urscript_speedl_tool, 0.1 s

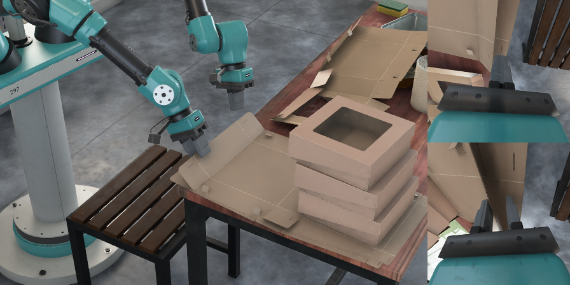R -58 1044 1481, 42 85 -31, -69 52 50, 26. L 43 1008 1647, 8 94 -32, -75 27 61, 0. Camera 1835, -1 57 82, 100 2 0

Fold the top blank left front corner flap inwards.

speedl(in_tool([0.001, 0.000, 0.000, 0.00, 0.00, 0.00]), a=5) # right
rq_move(184) # right
speedl(in_tool([-0.021, 0.008, 0.124, -0.02, 0.14, -0.18]), a=5) # left
rq_move(255) # left
